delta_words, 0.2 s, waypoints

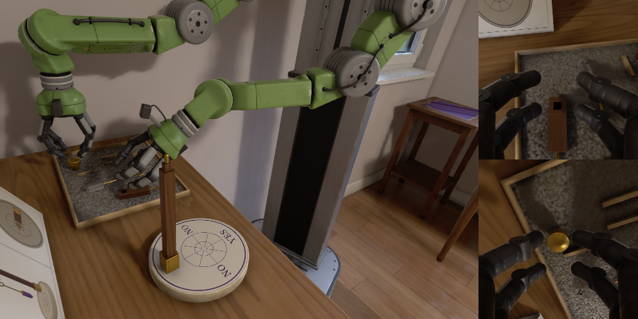R -363 366 627, 0 100 0, 96 0 29, 26, tips 19 -21 147, 18 21 147, -18 21 147, -18 -21 147. L -209 363 542, -71 61 -34, -43 0 90, 33, tips 18 24 147, 18 -24 146, -18 -24 146, -18 24 146. Camera 430, 5 49 87, 100 -10 0

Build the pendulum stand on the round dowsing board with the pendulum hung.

R left 1 open 1t500500500i500500500m500500500r500500500 L down 15 tipaway 0 open 1t500499499i500500500m500500500r500500500
